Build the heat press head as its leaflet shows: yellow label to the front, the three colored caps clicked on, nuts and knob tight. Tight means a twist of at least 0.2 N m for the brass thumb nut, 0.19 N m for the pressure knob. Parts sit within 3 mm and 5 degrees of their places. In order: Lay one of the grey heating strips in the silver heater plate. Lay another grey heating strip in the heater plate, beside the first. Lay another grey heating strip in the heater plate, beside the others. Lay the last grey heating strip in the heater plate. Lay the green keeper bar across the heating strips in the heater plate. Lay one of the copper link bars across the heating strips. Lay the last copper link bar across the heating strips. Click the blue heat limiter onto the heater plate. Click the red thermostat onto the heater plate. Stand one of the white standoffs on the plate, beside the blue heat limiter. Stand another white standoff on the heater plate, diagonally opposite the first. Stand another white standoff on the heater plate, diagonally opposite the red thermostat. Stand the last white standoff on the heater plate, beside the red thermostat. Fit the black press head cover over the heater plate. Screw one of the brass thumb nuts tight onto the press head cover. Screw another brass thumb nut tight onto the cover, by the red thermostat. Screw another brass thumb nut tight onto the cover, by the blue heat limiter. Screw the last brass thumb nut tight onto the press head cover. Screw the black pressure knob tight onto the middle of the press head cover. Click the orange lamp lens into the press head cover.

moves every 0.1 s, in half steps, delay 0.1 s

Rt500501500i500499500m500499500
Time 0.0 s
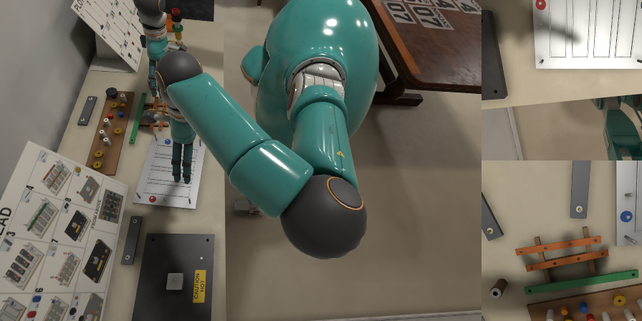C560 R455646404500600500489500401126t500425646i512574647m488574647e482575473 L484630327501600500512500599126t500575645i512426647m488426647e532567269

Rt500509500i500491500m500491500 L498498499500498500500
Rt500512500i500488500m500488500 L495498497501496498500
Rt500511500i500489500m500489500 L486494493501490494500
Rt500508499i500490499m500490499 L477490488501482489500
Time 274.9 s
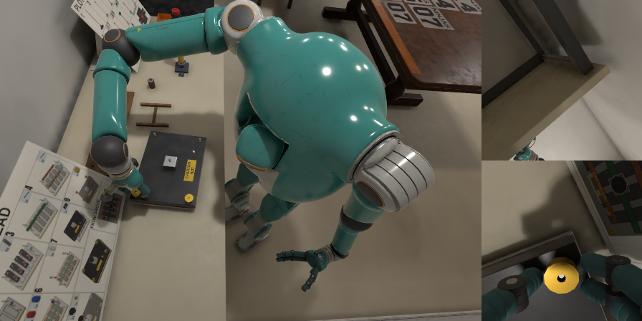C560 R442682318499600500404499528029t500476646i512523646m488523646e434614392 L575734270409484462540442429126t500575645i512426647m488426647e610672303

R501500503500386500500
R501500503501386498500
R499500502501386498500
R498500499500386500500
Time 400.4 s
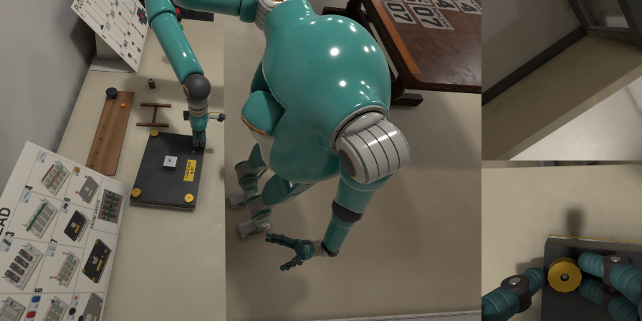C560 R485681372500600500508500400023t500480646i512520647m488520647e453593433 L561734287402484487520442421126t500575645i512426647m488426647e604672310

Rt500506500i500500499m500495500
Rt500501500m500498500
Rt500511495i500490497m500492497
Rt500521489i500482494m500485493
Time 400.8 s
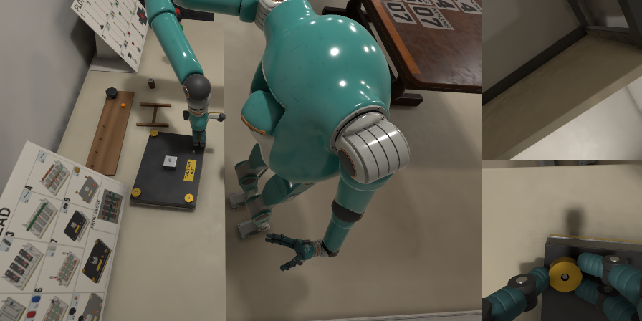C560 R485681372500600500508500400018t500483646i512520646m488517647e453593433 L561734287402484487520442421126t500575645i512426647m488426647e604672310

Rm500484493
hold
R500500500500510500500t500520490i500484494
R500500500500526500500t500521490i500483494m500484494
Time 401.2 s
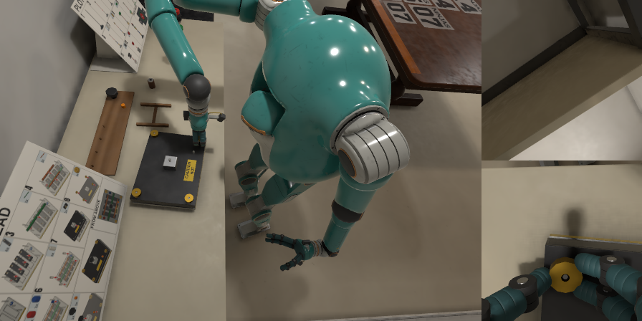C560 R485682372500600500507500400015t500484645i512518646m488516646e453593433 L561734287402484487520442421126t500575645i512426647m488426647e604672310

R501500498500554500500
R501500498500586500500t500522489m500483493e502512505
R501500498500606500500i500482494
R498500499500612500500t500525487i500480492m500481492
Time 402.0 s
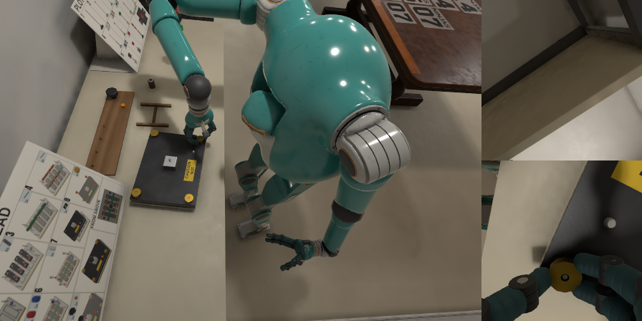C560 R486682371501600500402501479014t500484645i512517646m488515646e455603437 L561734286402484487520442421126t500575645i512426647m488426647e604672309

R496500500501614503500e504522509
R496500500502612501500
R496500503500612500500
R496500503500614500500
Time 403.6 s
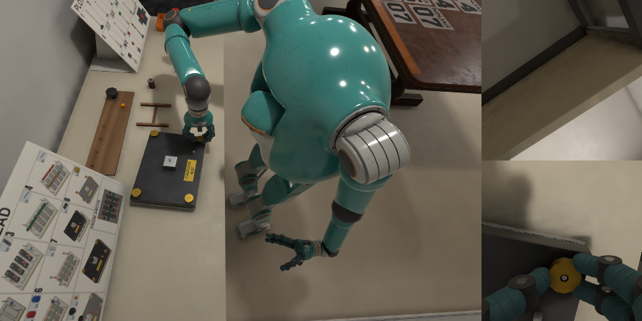C560 R485682371500600500600500508014t500484645i512516646m488515646e462626442 L561734286402484487520442421126t500575645i512426647m488426647e604672310

R503500504502604501500t500528485i500480492
R503502504502592501500
R503502504500566500500
R503500504500532500500
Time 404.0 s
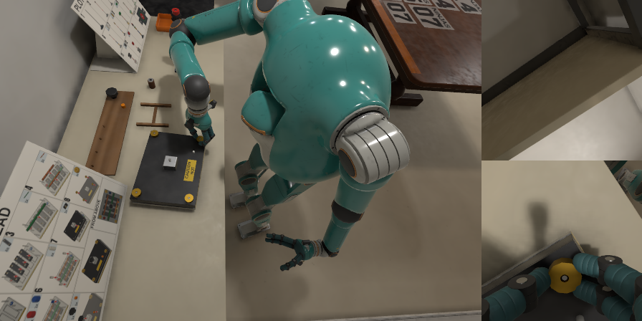C560 R485682371500600500580500441015t500484645i512517646m488516646e466634443 L561734286402484487520442421126t500575645i512426647m488426647e604672310

hold
R504502502
hold
Rt500515494i500489497m500489496
Rt500501500i500499500m500499500
Rt500499500i500501500m500501500
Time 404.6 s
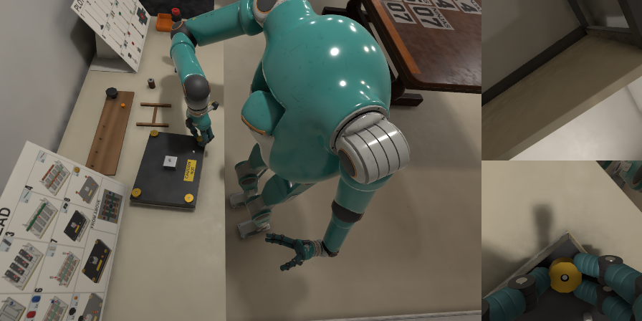C560 R485682371500600500576500435016t500483645i512517647m488516647e467635443 L561734286402484487520442421126t500575645i512426647m488426647e604672310

Rt500498500i500503500m500503500
Rt500497499i500504499m500504499
Rt500495500i500505500m500505500
Rt500495499i500503500
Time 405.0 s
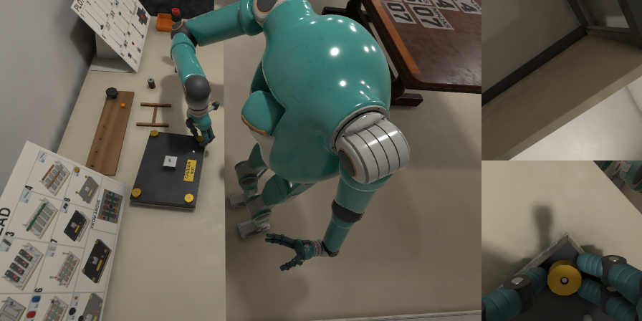C560 R485682371500600500575500434023t500480646i512521646m488520646e467636443 L561734287402484487520442421126t500575645i512426647m488426647e604672310

Rt500497500
hold
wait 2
R500500500500496500500
R500500500500486500500e494488499
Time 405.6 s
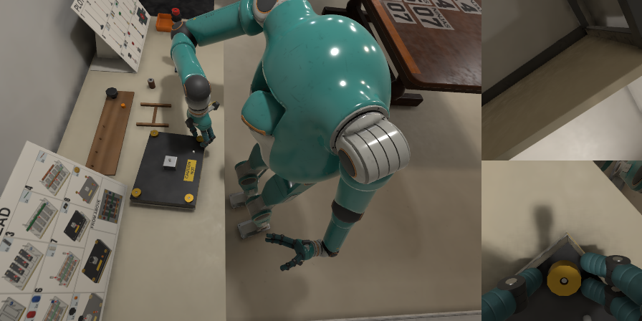C560 R485682371500600500576500435030t500476645i512523647m488523647e467636443 L561734287402484487520442421126t500575645i512426647m488426647e604672310

R500500500500472500500
R498500499500448500500
R498500499500422500500
R500500500501404498500
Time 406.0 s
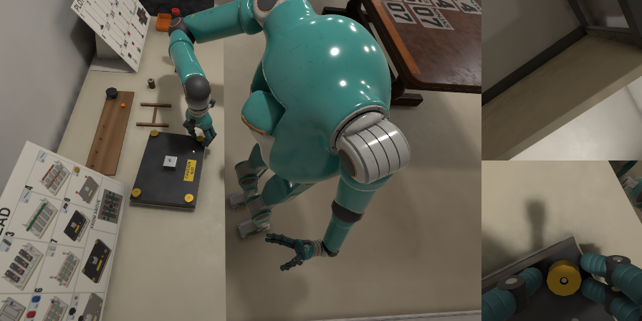C560 R485682371500600500592500460030t500476645i512523647m488523647e466633443 L561734287402484487520442421126t500575645i512426647m488426647e604672310

R500498500501400498500
R500500500498406499500
R500500500498418499500
R500500500500442500500
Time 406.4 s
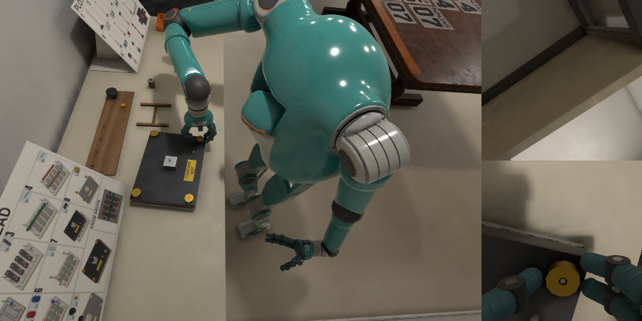C560 R485682371500600500593500536030t500476645i512523647m488523647e462625443 L561734287402484487520442421126t500575645i512426647m488426647e604672310

R500500500500472500500
R500500500
hold
hold
Rt500505500i500495500m500495500
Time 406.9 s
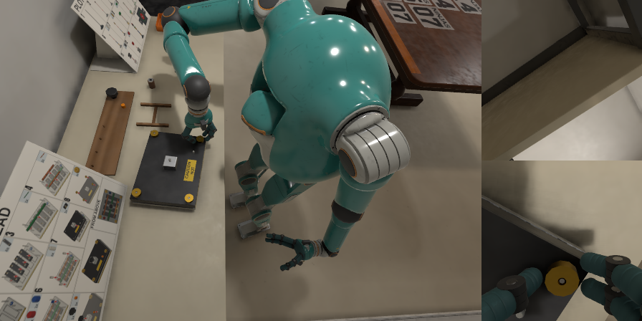C560 R485682371500600500588500547030t500476645i512523647m488523647e461624443 L561734287402484487520442421126t500575645i512426647m488426647e604672310

hold
Rt500505500i500495500m500495500
Rt500505500i500495500m500495500
Rt500500499i500495500m500498500
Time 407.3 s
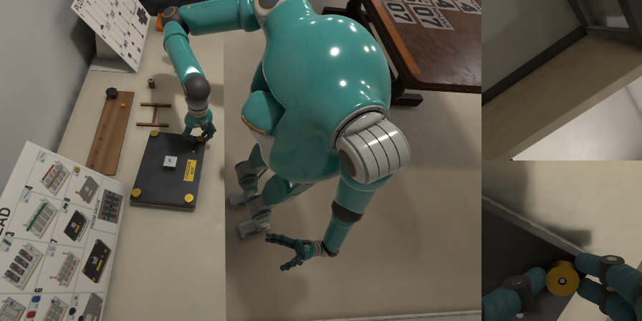C560 R485682371500600500588500547021t500480646i512518647m488519647e461624443 L561734286402484487520442421126t500575645i512426647m488426647e604672310

Ri500495500m500499500
Rt500499500i500495500
Rt500501500i500499500m500498499
Rt500511497i500493497m500490497
Rt500521492i500486494m500484494
Rt500522490i500484493m500482493
Rt500519492i500486494m500484494
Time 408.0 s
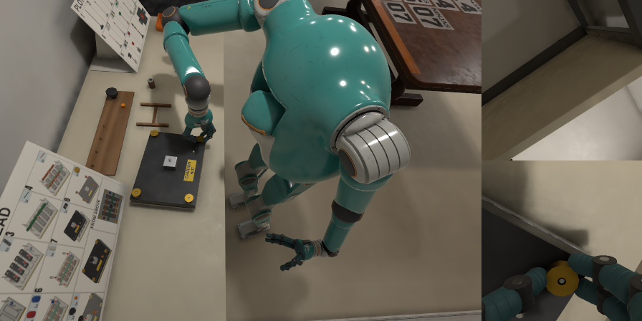C560 R485682371500600500588500547015t500482645i512513646m488517647e461624443 L561734286402484487520442421126t500575645i512426647m488426647e604672310

R500500500500508500500t500519492i500485494m500483494
R502500501500520500500e498500499
R502500501500534500500
R503500499500550500500
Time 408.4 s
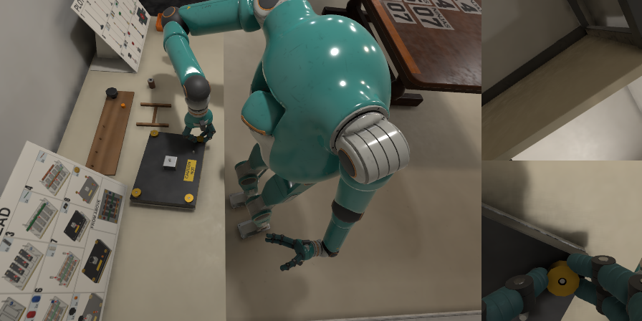C560 R485682371500600500593500538015t500482645i512512646m488516647e461624443 L561734287402484487520442421126t500575645i512426647m488426647e604672310

R503500499500546500500t500522490i500484493m500482493
R503500499500524500500t500525487i500483492m500479491
Rt500528485i500482491m500477489
hold
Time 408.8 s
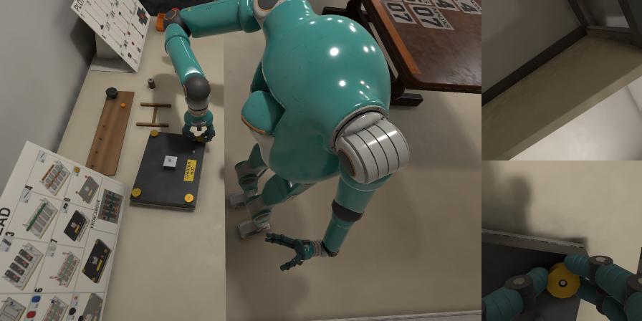C560 R485682372500600500599500514014t500482645i512510646m488516647e462627443 L561734287402484487520442421126t500575645i512426647m488426647e605672310

hold
R502498496500508500500t500527486i500484492
R505498496500518500500
R505498496500528500500
R504498493498532499500
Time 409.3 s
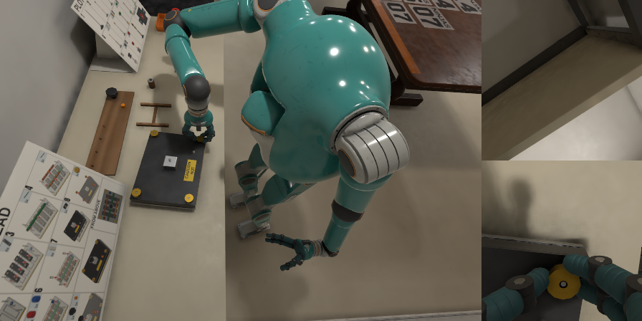C560 R485682372500600501600500505012t500483645i512508645m488517647e463628443 L561734287402484487520442421126t500575645i512426647m488426647e605672310

R502498492497522501500i500487494m500475489
R502498492
hold
Ri500490495
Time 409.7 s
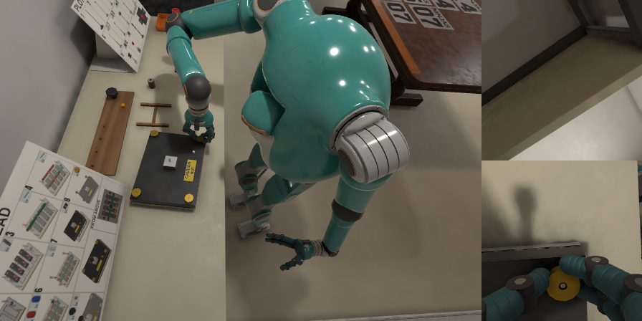C560 R485682372500600500600500492011t500483644i512506644m488517647e463629443 L561734287402484487520442421126t500575645i512426647m488426647e605672310

Rt500520491i500492496m500480492
Rt500507498i500497499m500493498
Rt500499500i500501500m500501500
Rt500498500i500502500m500502500
Rt500497500i500503500m500503500
Rt500497500i500504500m500504500
Rt500487500i500520501m500512500
Rt500484500i500529500m500519499
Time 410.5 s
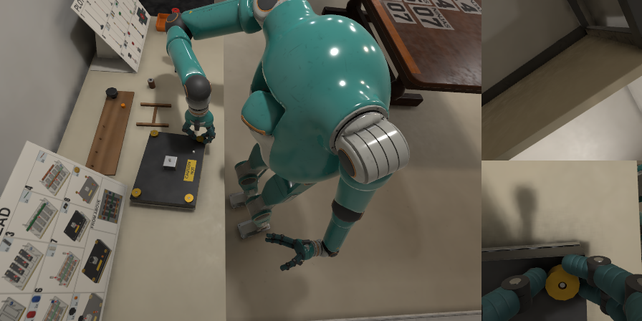C560 R485682372500600500600500492020t500478645i512509645m488521647e463629443 L561734287402484487520442421126t500575645i512426647m488426647e605672310

R500498496500500500500t500488500i500531499m500514499
R500500500i500515500m500507500
Ri500503501m500501500
Ri500497501m500499500
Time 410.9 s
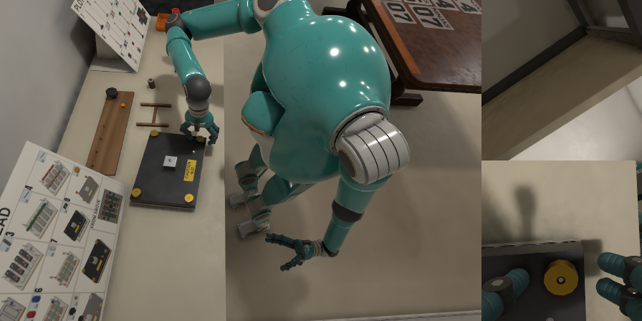C560 R486682371500600500600500492055t500465645i512538645m488536646e463629442 L561734286402484487520442421126t500575645i512426647m488426647e605672310

Ri500496501
Rm500499500
R500496500
R500484500
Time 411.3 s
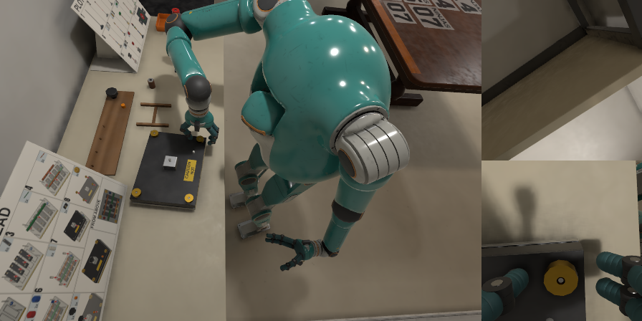C560 R486682371500600500600500492053t500465645i512535646m488535646e463629442 L561734286402484487520442421126t500575645i512426647m488426647e605672310

R497472501
R491468504500490500500
R481472510500478500500
R462482521500462500500
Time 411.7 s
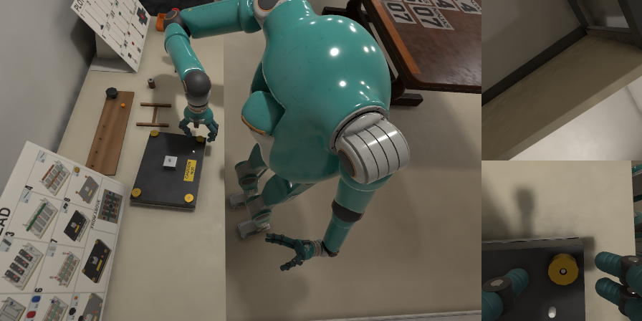C560 R485677372500600500600500495053t500465645i512534647m488535646e462626443 L561734286402484487520442421126t500575645i512426647m488426647e605672310

R446492531500448500500
R436498537499438497500
R432500539499434497500
R432500539500432500500
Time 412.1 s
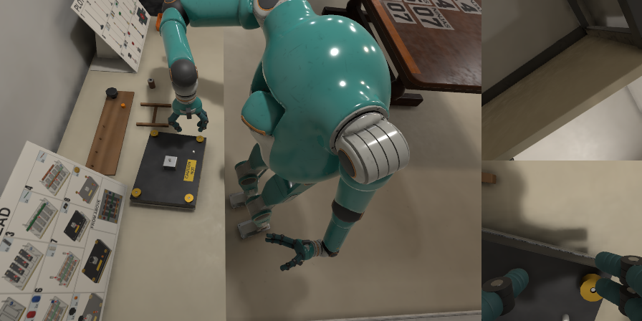C560 R474675378500600500595500530053t500465645i512534647m488535646e462618452 L561734287402484487520442421126t500575645i512426647m488426647e605672310

R432500539499430502500
R431500541500430500500
R431498541500432500500
R432498539500432500500e509466527
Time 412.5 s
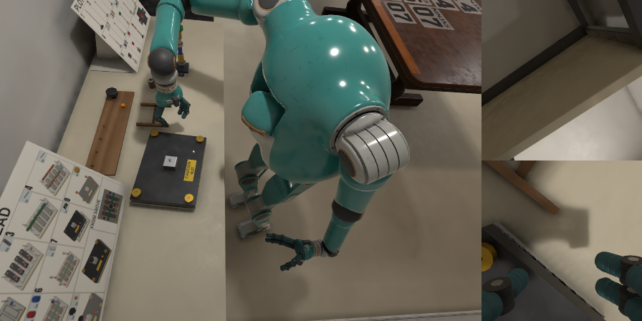C560 R457675387500600500563499577053t500465645i512534647m488535646e464609463 L561734287402484487520442421126t500575645i512426647m488426647e605672310

R431500538499430502500
R431500538499430502500
R432502539500432500500
R431500541500430500500
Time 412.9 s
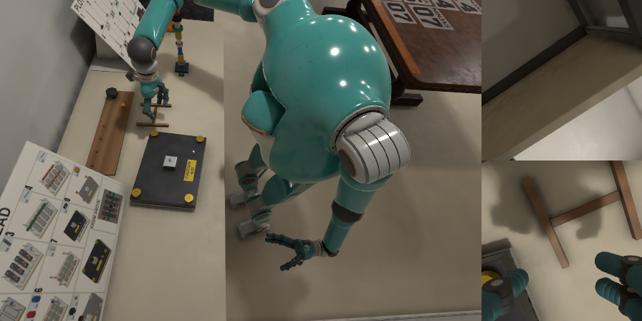C560 R444675395500600500524500597053t500465645i512534647m488535646e466605466 L561734287402484487520442421126t500575645i512426647m488426647e604672310

R431498541500430500500
R432498539500430500500
R431500538499430502500
R432500539499432502500
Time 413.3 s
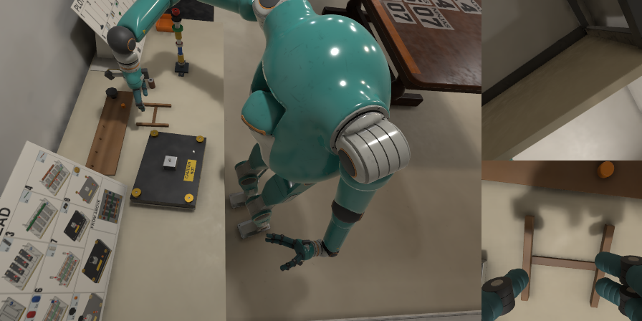C560 R429674403500600500472500596053t500465645i512534647m488535646e466603467 L561734287402484487520442421126t500575645i512426647m488426647e604672310

R431500541500432500500
R432500539500430500500
R432500539500430500500
R431500541499430502500
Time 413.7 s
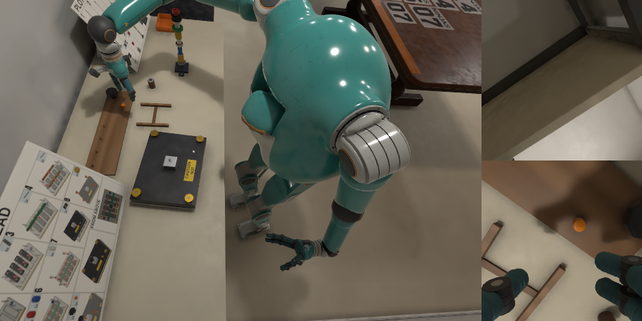C560 R414675412501600500429501570053t500465645i512534647m488535646e465603465 L561734287402484487520442421126t500575645i512426647m488426647e604672310

R432500539499432502500
R440502534501438503500
R450504528501448503500
R468510519502464501500
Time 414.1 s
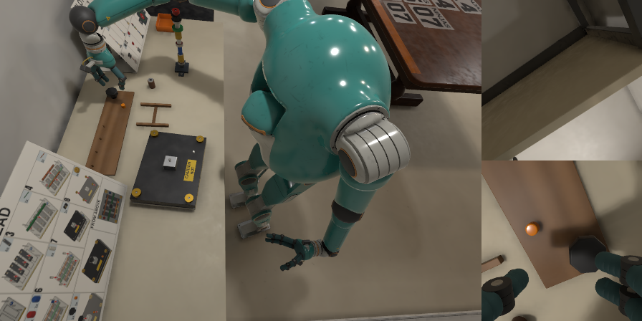C560 R400675420501600500404501528053t500465645i512534647m488535646e462604460 L561734287402484487520442421126t500575645i512426647m488426647e604672310

R483518511502480501500
R493514505
hold
hold
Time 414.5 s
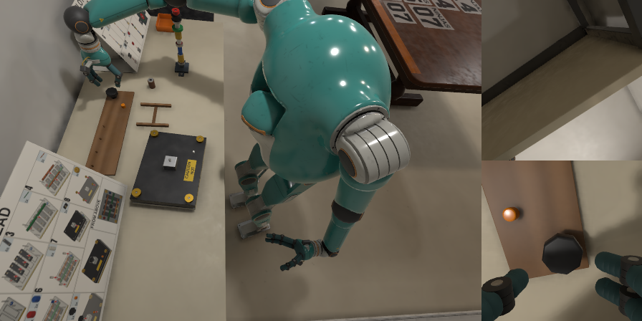C560 R395677423500600500401500510053t500465645i512534647m488535646e461605456 L561734287402484487520442421126t500575645i512426647m488426647e604672310

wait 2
R500502500
R502512496500498500500
R503524495
R502534496
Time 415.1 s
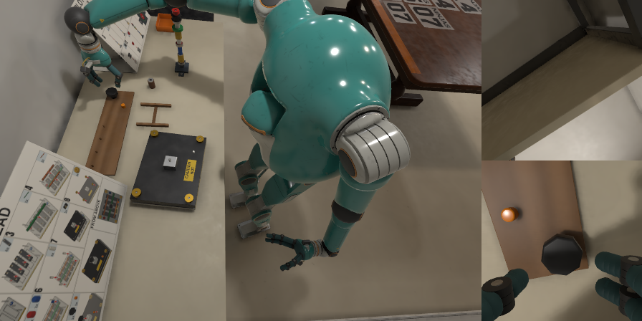C560 R395679423500600500400500510053t500465645i512534647m488535646e461607456 L561734287402484487520442421126t500575645i512426647m488426647e604672310

R501538498499498502500
R501534498
R500526500
R500514500
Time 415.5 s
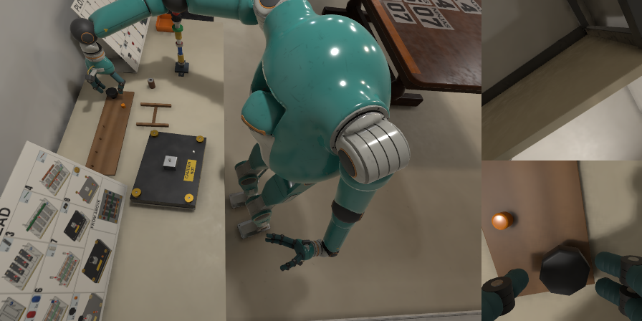C560 R396686422500600500400500509053t500465645i512534647m488535646e461610455 L561734287402484487520442421126t500575645i512426647m488426647e604672310

hold
R500500500
hold
Rt500504500i500496500m500496500
Ri500495500m500490500
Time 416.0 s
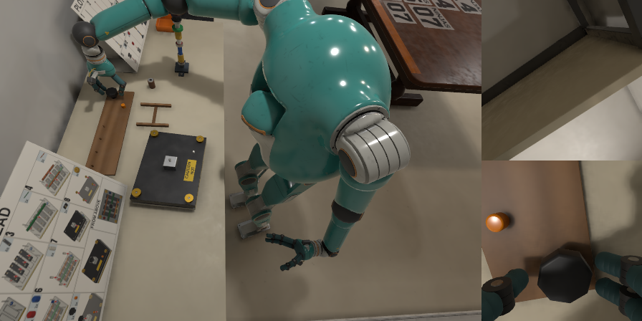C560 R396688422499600500400499509053t500465645i512534647m488535646e461610455 L561734287402484487520442421126t500575645i512426647m488426647e604672310

Rt500505500i500495500m500495500
Rt500504500i500495500m500495500
Rt500504500i500495500m500496500
Rt500504500
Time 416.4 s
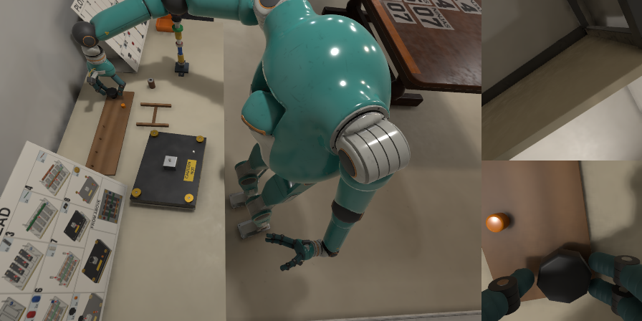C560 R396688422499600500400499509040t500470645i512528647m488527646e461610455 L561734287402484487520442421126t500575645i512426647m488426647e604672310

Rm500498500
Rt500512497i500491498m500492498
R500498500t500520493i500485495m500485495
R500486500i500485495m500485495
R501468498500498500500t500517495i500485496m500485496
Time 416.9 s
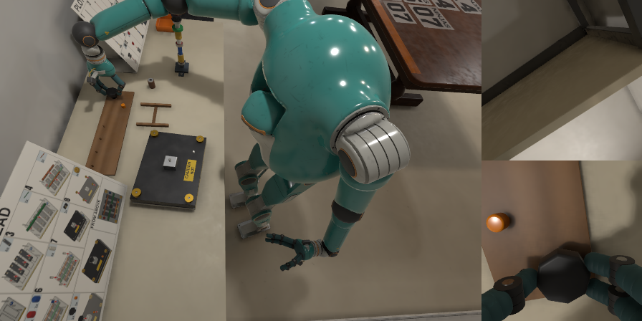C560 R396687422499600500400499509034t500474645i512525646m488525646e461610455 L561734287402484487520442421126t500575645i512426647m488426647e604672310

R505448494500488500500t500515496i500487497m500487497
R511436488498478499500t500514496i500488497m500488497
R524432472498470499500t500514496i500489497m500489497
R539436455501466498500t500513497i500490498m500490498
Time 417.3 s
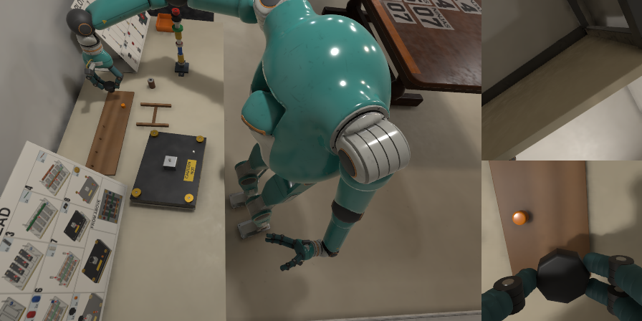C560 R397676420499600499400499497034t500473645i512525646m488525646e461605458 L561734287402484487520442421126t500575645i512426647m488426647e604672310

R550448443501466498500t500512497i500491498m500491498
R555460434500464500500t500511497i500492498
R559472429500464500500t500510497m500492498
R563480427501464498500t500509498i500493498m500493498
